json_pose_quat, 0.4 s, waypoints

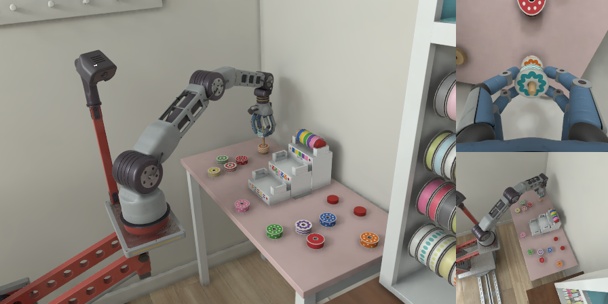R 974 315 115, -1 1 -100, -24 97 1, 38, tips 19 -27 146, 18 27 146, -18 27 146, -18 -29 146. Base. Camera 84 -1174 856, 38 81 -44, 89 -45 -6
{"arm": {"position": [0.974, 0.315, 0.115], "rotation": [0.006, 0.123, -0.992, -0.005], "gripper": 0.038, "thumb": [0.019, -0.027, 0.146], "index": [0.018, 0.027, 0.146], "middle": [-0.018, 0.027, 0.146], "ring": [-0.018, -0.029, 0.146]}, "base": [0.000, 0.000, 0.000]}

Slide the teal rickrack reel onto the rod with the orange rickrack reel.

{"arm": {"position": [0.974, 0.315, 0.064], "gripper": 0.024, "thumb": [0.019, -0.016, 0.143], "index": [0.019, 0.009, 0.140], "middle": [-0.017, 0.010, 0.141], "ring": [-0.017, -0.010, 0.140]}}
